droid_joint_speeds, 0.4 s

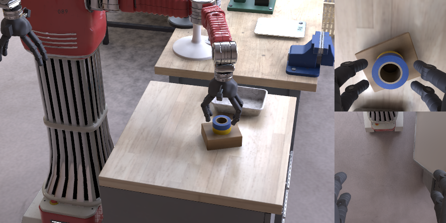R joints 117 4 -90 78 113 -97 -14, 466 72 291, 0 0 -100, 0 100 0, 126, tips 18 -74 147, 18 74 147, -18 74 147, -18 -74 147. L joints 109 88 -107 70 -88 86 -108, 389 727 97, 5 0 -100, 0 -100 0, 68, tips 18 42 146, 18 -42 146, -18 -42 146, -18 42 146. Torso joints 439. Camera 1896 964 1171, -79 -22 -57, -25 97 -3

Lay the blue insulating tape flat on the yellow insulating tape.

[0.00, 0.00, 0.00, 0.00, 0.00, 0.00, 0.00, 0.00, 0.000, 0.000, 0.000, 0.000, 0.000, 0.000, 0.000, 0.000, 0.000, 0.000, 0.000, 0.000, 0.21, 0.14, 0.33, 0.32, -0.17, 0.51, 0.18, 0.29, 0.001, 0.018, 0.000, 0.000, -0.017, 0.000, 0.000, -0.017, 0.000, 0.000, 0.016, 0.000, 0.000]
